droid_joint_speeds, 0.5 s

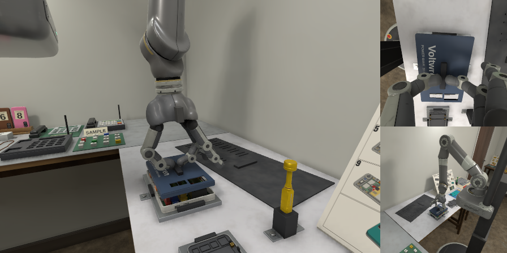R joints -5 49 -3 140 -9 -12 25, 371 4 64, 4 -1 -100, 99 -13 4, 7, tips 0 -16 158, 30 95 176, 0 13 160, -30 102 174. Torso joints 972. Camera 184 -407 270, 47 85 -24, 87 -49 -3

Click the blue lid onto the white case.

[0.07, 0.08, 0.04, -0.06, -0.03, 0.01, -0.01, 1.00, 0.000, 0.000, 0.000, 0.000, 0.000, 0.000, 0.000, 0.000, 0.000, 0.000, 0.000, 0.000, 0.000]
